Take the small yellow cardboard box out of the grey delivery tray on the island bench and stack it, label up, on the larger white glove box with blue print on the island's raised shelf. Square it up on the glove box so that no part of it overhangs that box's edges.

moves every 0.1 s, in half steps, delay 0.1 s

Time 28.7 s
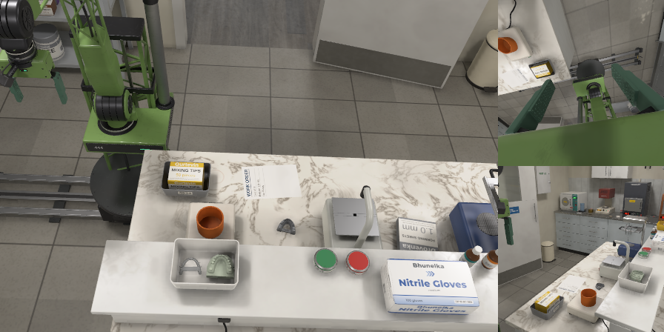C553 R376728461500600500400500501104e373694573

hold
B500505505
B500516519
B500531535
B501543548
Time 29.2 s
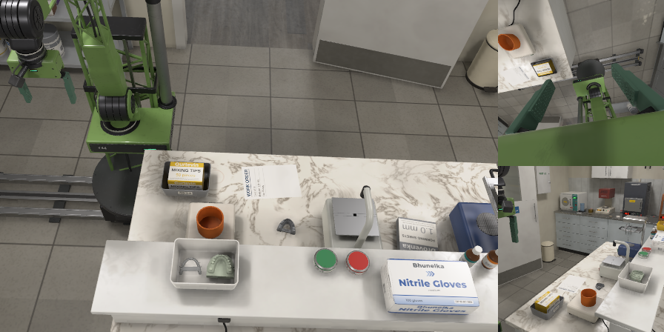C553 R386728461500600500400500497104e377694573

B503549555
B505548555
B506542548
B505530535
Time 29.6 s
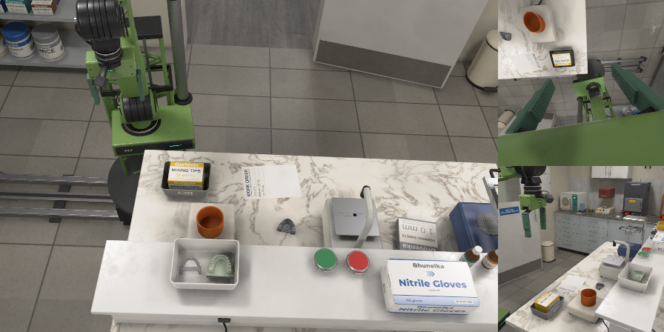C553 R432728464500600500402500481104e403694573

B503515519
hold
hold
hold
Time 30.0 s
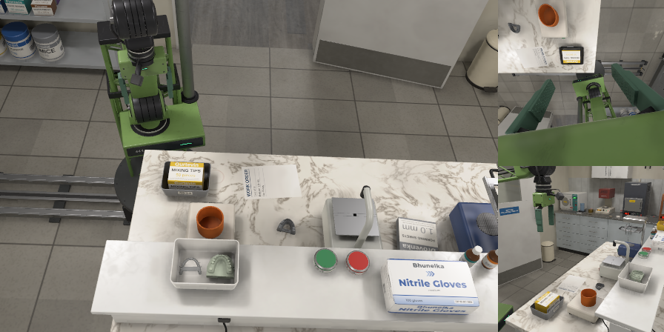C553 R445728466500600500403500476104e414694574

hold
hold
R504528509500492500500
R509560516500484500500
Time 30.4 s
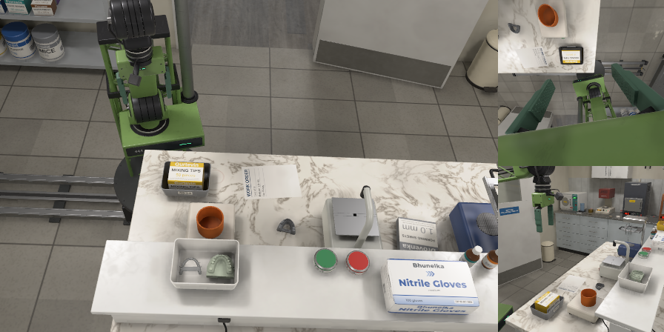C553 R444729466500600500403500475104e413694574

R510578524500476500500
R510588524500470500500
R512588525500466500500
R511582522500464500500
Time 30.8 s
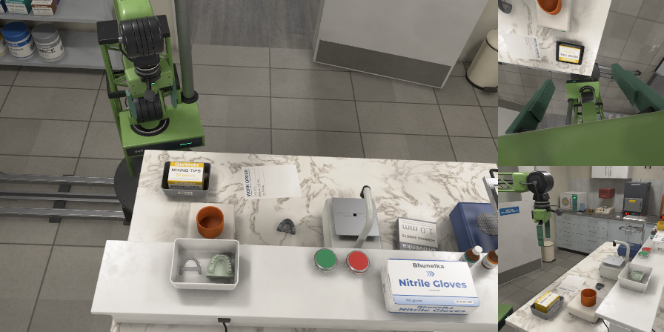C553 R447747471500600500410500456104e412693580

R510576519498464499500
R508574518498464499500
R508572518500464500500
R509568516500464500500
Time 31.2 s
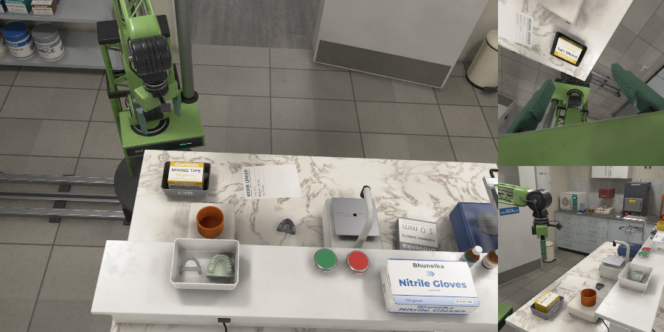C553 R449765476500600500426500432104e411693585

R507568516500464500500
R507568516501464498500
R507570516501466498500
R507570516500466500500
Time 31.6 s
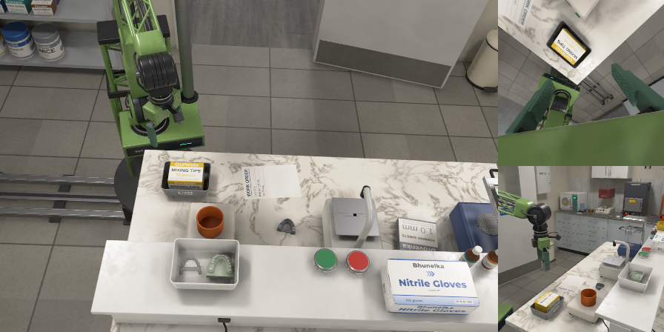C553 R451780479500600500448500415104e411693585

R507572516500464500500
R507578516500464500500
R507584516500464500500
R508588518500464500500
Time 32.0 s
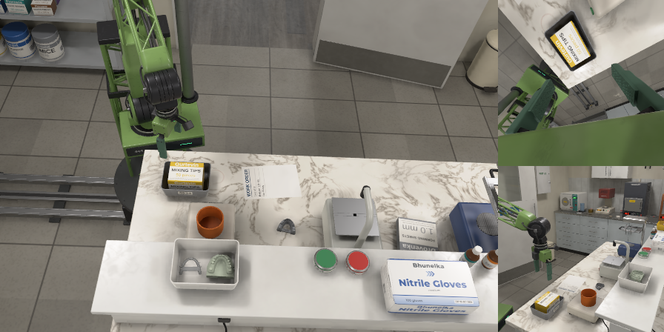C553 R452797483500600500473500404104e412693583

R508592518500468500500
R508592518498472499500
R507582513500482500500
R506562510
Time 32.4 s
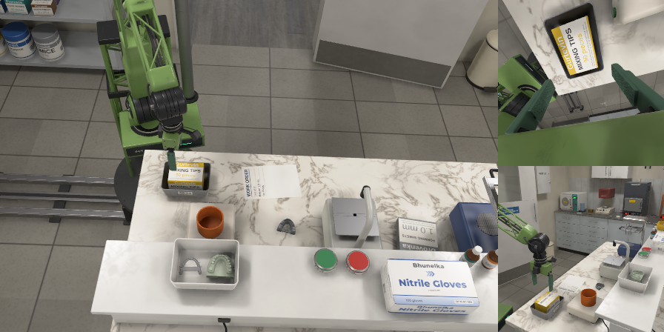C553 R454818487500600500497500400104e414694578

R503532506500498500500
hold
hold
hold
hold
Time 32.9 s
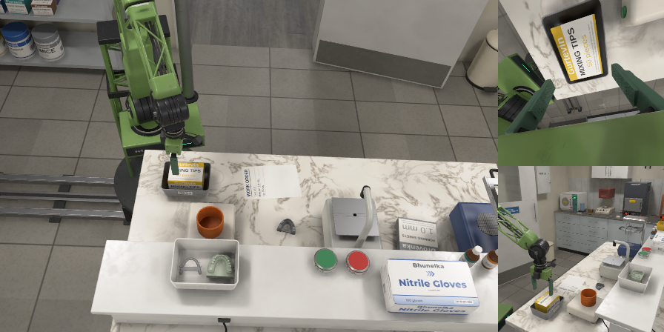C553 R455824488500600500498500400104e416694574

hold
hold
R498502499
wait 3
R508518498
R518540496
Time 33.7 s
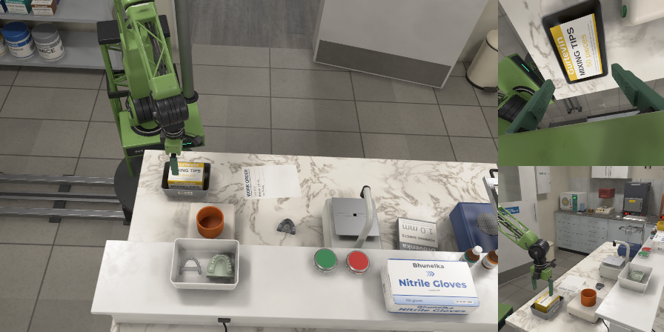C553 R454824488500600500498500400104e416694574

R522556494501498498500
R515560497
R508556498
R503544499
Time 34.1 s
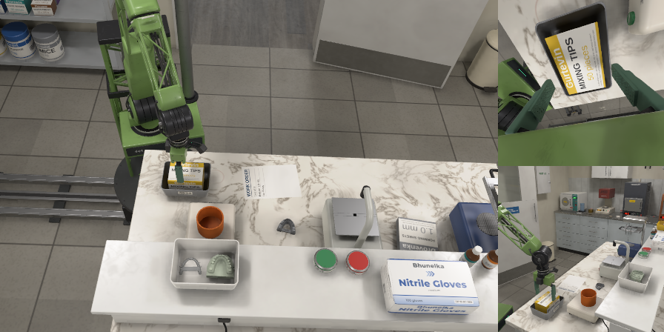C553 R458836487500600500499500400104e421695565

R500532500
R500522500
R499512502
hold
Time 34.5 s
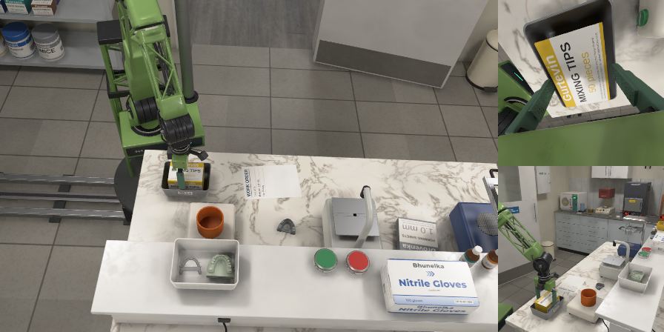C553 R459843487501600500499500400104e424697559

hold
R500500500500500500477
hold
hold
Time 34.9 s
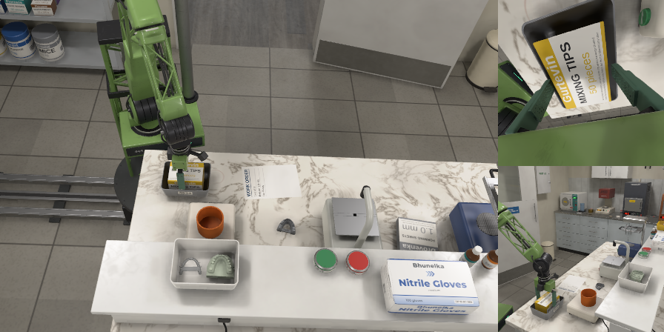C553 R459844487501600500499500400101e424697559

hold
hold
hold
R500500500500500500496
hold
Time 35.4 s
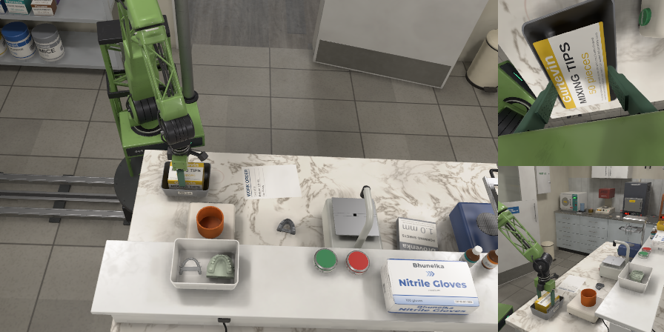C553 R459844487501600500499500400084e424697558

hold
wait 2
R500496500
R500488500e499488502
R500474500e500474500
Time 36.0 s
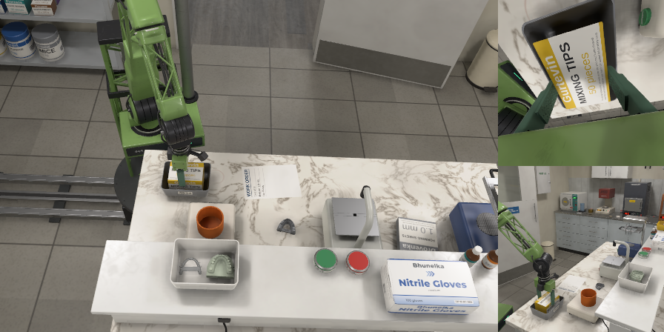C553 R459844487501600500499500400083e424697559

R500464500e500462500
R500454500e498458504
R500448500e495456509
R500450500e496458507
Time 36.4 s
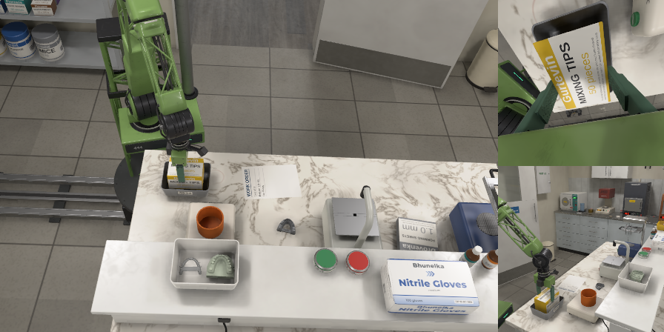C553 R459836487501600500499500400083e424689559

R500456500e498460504
R500462500e501460498
R500462500e501460498
R501460498e500460500
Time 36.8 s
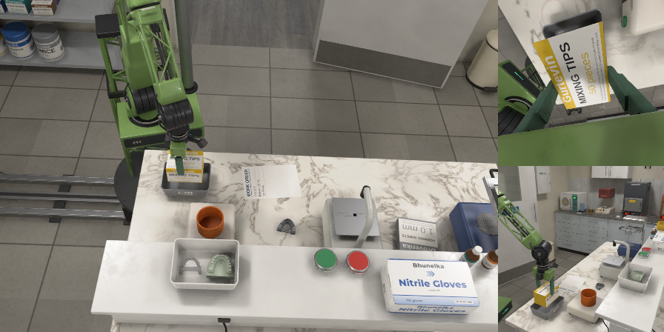C553 R459826487501600500499500400083e423680560

R500460500e499460502
R500460500e499460502
R500462500e500460500
R500460500e500460500
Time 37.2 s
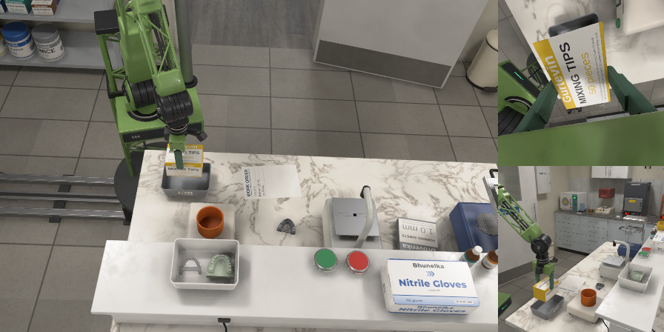C553 R459817487501600500499500400083e423671560

R500460500e500460500
R500460500e500460500
R500462500e501460498
R500470500e504460493
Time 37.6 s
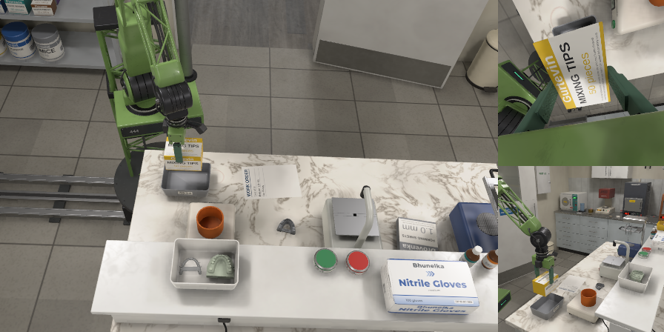C553 R459808487501600500499500400083e423663560

R500482500e505472491
hold
hold
hold
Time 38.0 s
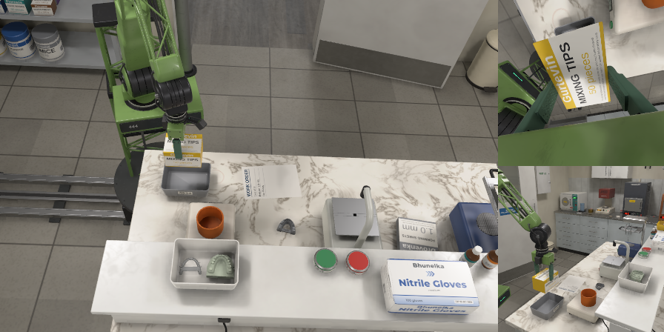C553 R459804487501600500499500400083e424657558

hold
hold
R511474488
R525448475
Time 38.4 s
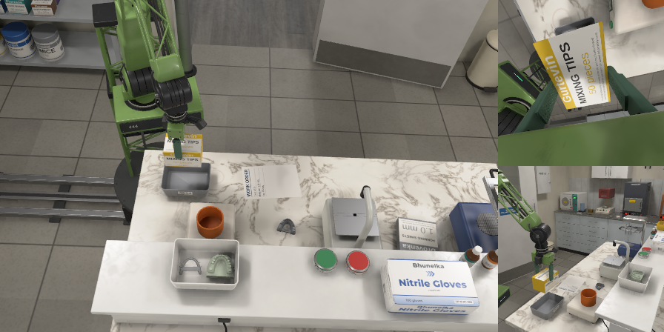C553 R459803486500600501499501400083e424657558

R535432467
R540426460500498500500
R543422460498496499500
R543422460498494499500
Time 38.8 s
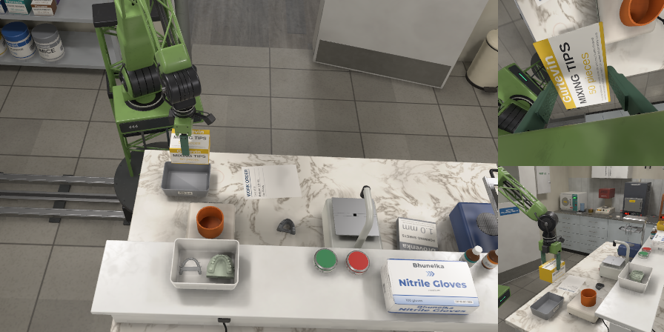C553 R467788478500600500500500400083e424656561

R542422457500492500500
R542424457500492500500
R545428456500490500500
R548430454500490500500
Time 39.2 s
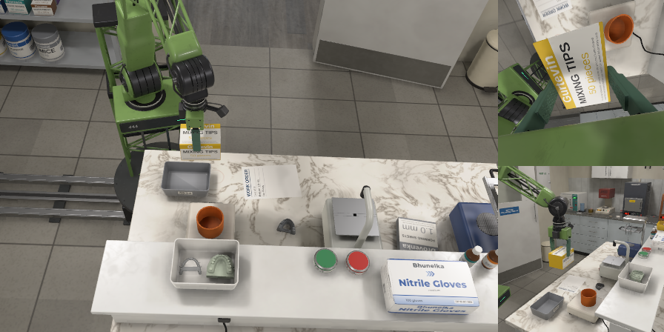C553 R476770469500600500506500400083e425657560

R554438448500490500500
R555442446498490499500
R560450442498492499500
R562458438500492500500
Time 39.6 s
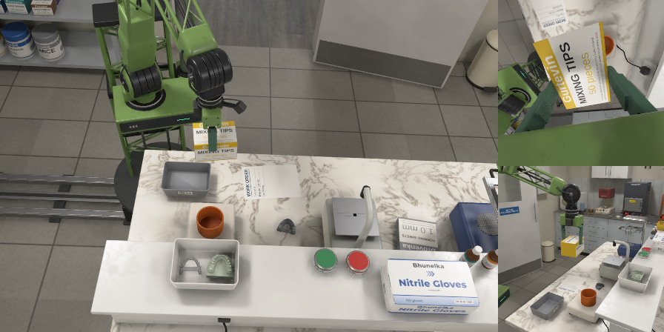C553 R488756457500600500514500401083e431659554

R563470436500492500500
R561478440498494499500
R553486449498496499500
R539494462500496500500
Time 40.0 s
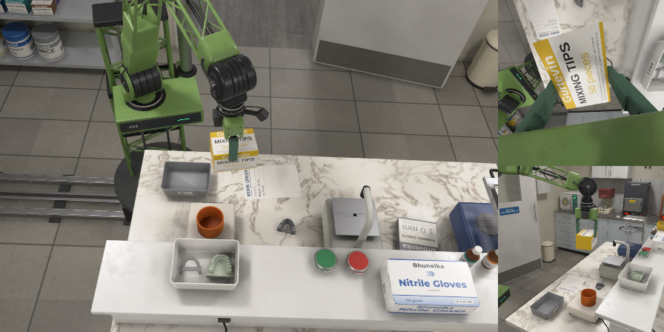C553 R502750444500600500519500402083e440664541

R521498479
hold
hold
hold
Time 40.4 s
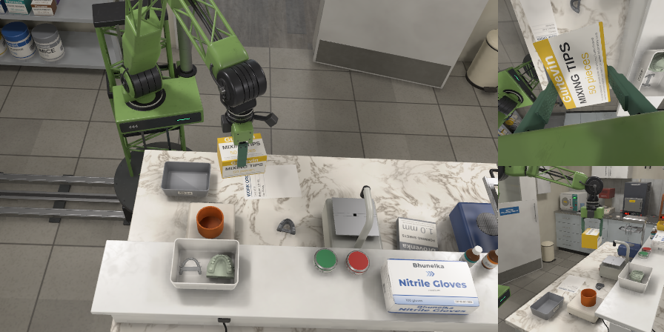C553 R506750440500600500521500402083e444666536

hold
B501503499
B502508498
B504515497
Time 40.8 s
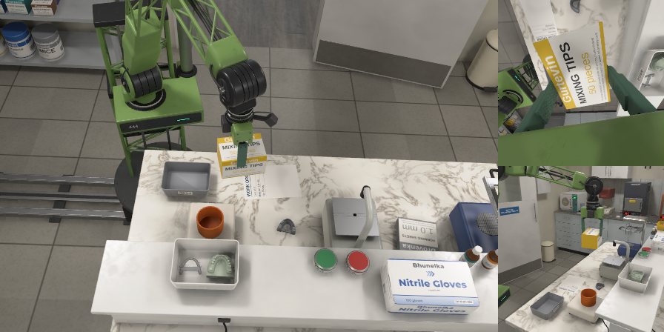C553 R506750440500600500520500402083e445666536

B506522496
B507528495
B508533493
B509538492
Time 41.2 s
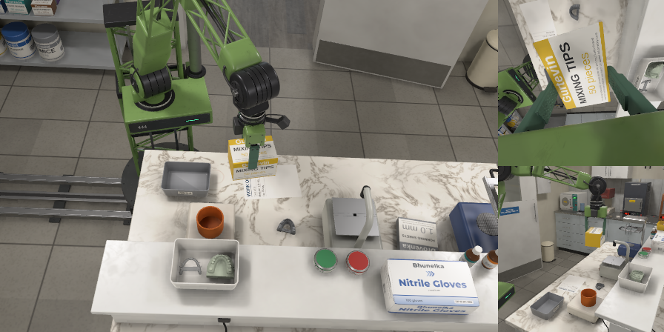C553 R515750438500600500519500402083e453666535

R501500498 B511544491
B511549491
B511553490
B513556489
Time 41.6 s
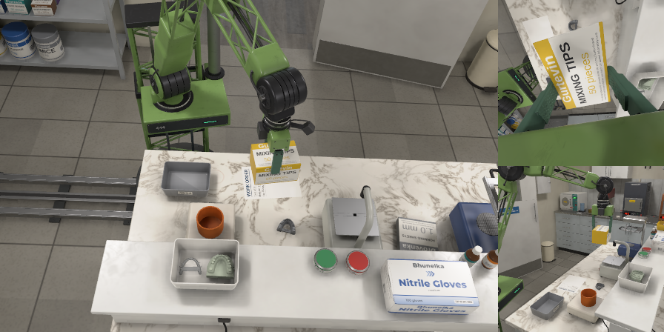C553 R531750435500600500516500401083e471666534

B513559488
B512562488
B512564488
B512565487
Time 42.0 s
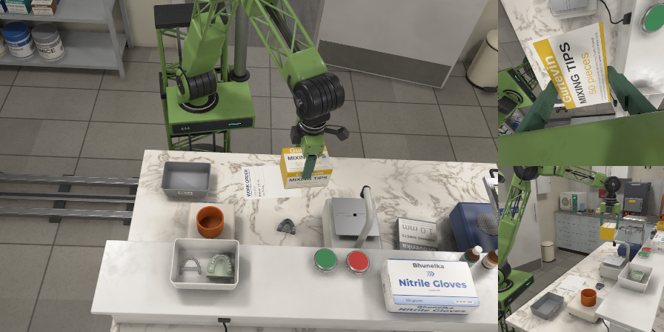C553 R552750432500600500513500401083e495666532

B511566487
B510567487
B510567487
B509566488
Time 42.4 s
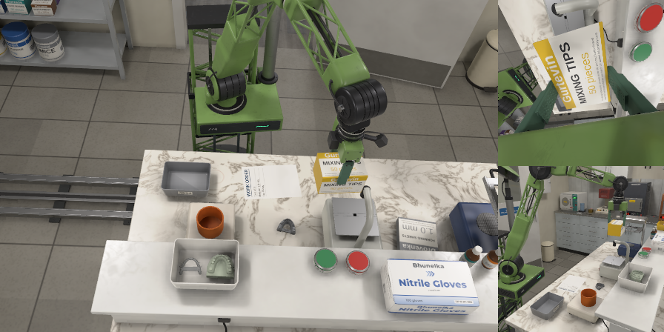C553 R575750428500600500509500400083e522666531

B508564488
B508561488
B506558489
B505555490
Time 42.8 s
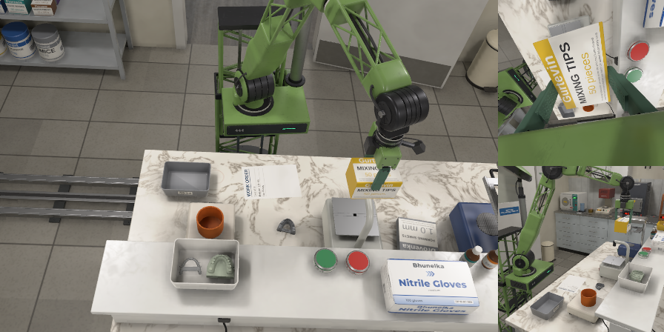C553 R597750425500600500505500400083e548666529

B505551490
B504546491
R499498502 B503541492
B502536493
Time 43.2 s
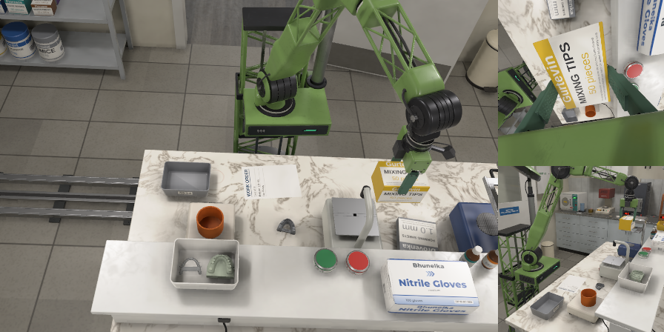C553 R614750423500600500502500400083e569666528

B502531494
B502525495
B501519496
B500512498
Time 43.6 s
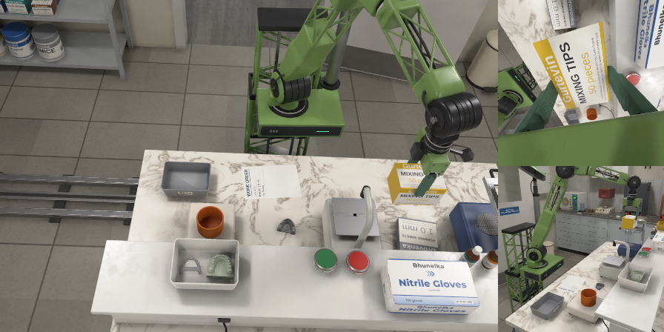C553 R623750421500600500500500400083e582666528

B500506499
hold
hold
hold
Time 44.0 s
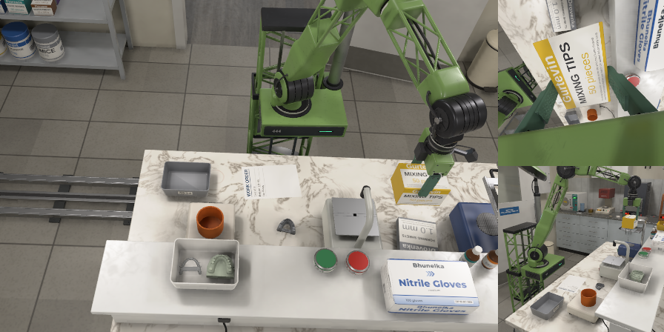C553 R625750421500600500500500400083e585666528

hold
R501500473
R502498446
R504502422
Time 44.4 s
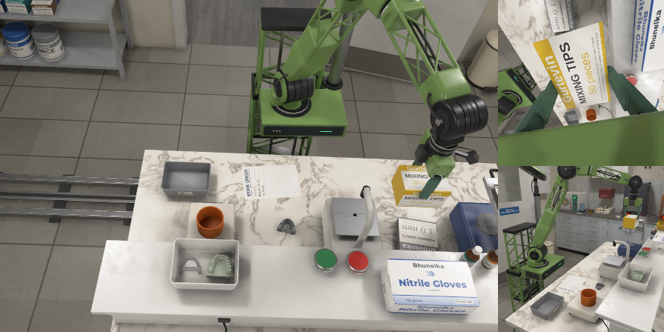C553 R625749418500600500500500400083e585667526

R505500413
R505500404
R505502404
R504500406
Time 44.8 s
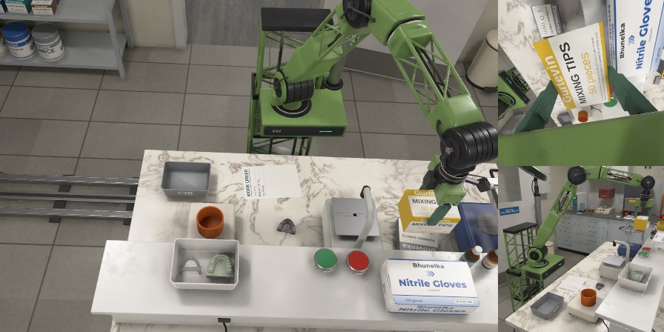C553 R626750398500600501500501400083e589676509

R505500404
R506506403
R504512406
R503522412
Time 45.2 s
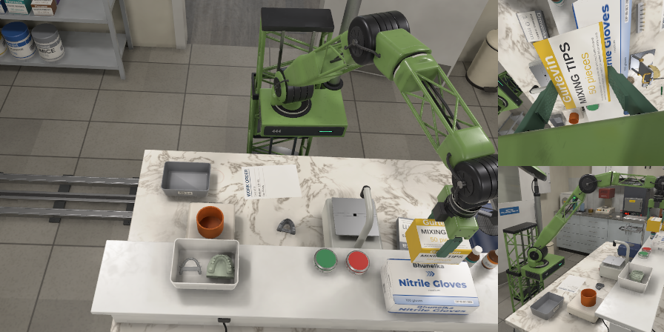C553 R627750376500600500500500400083e593689489

R502532421
R503540449
R501540478
R500528496
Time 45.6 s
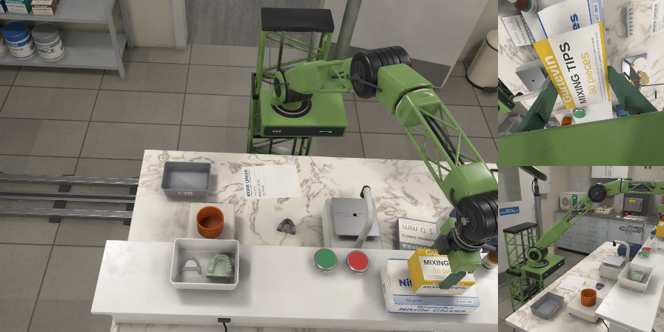C553 R627758362500600501500501400083e595703473

R501520498
R502512501
hold
hold
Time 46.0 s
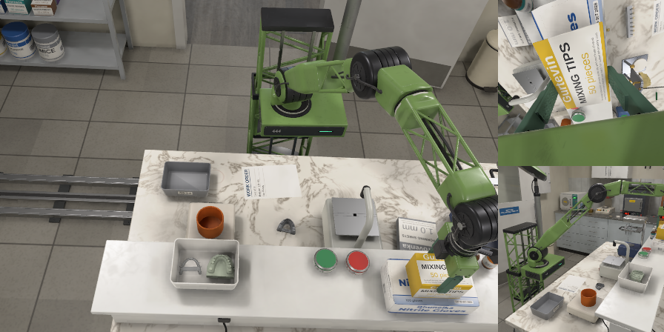C553 R627761362500600500500500400083e595703473

hold
R500504500500500500521
hold
hold
hold
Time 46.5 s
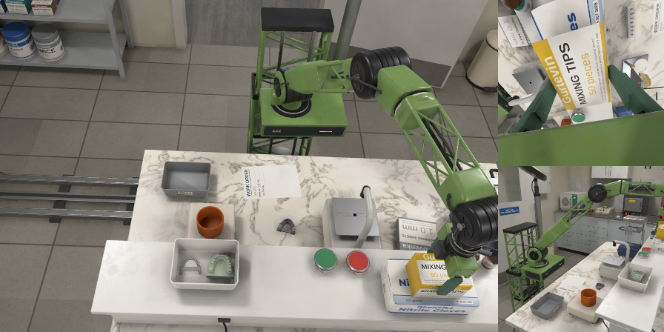C553 R627762362500600500500500400097e595704473

hold
hold
R500484500
R500454500
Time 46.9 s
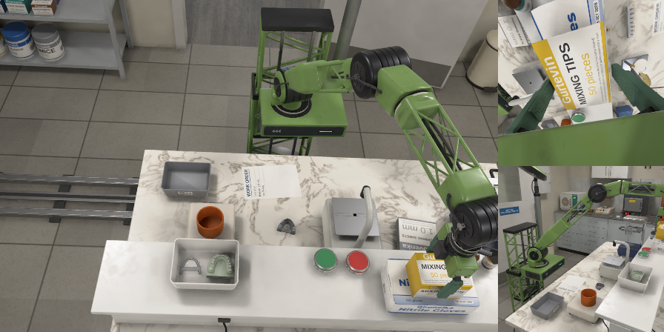C553 R627762362500600500500500400104e595703473

R493430505
R480418512
R466420520
R456434526
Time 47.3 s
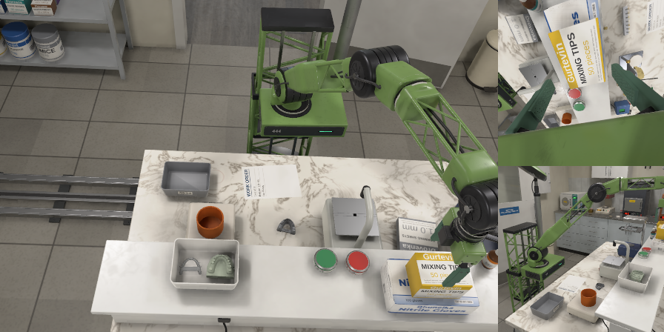C553 R624746364500600500500500400104e594703473

R456452526
R463468521
R479482513
hold
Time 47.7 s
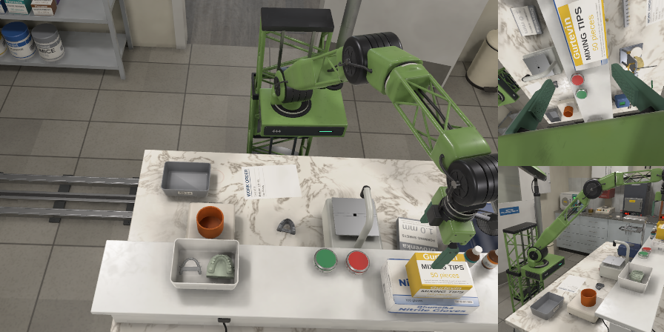C553 R616736369500600500500500400104e589697478

hold
hold
hold
hold
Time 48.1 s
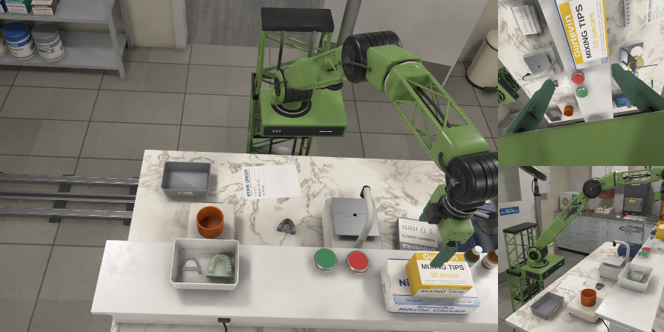C553 R615736369500600500500500400104e589696479

hold
hold
hold
hold
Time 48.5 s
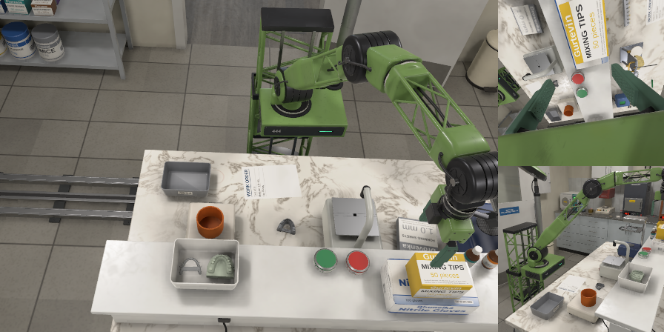C553 R615736369500600500500500400104e589696479

hold
hold
hold
hold
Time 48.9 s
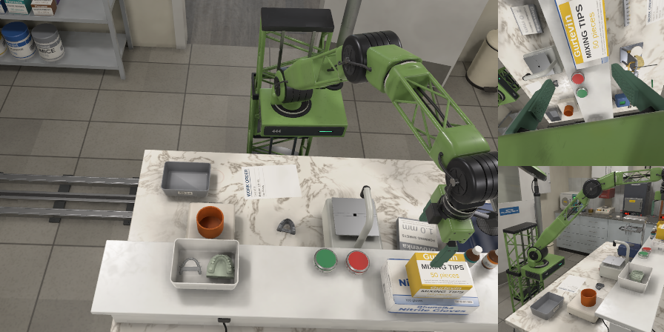C553 R615736369500600500500500400104e589696479

done
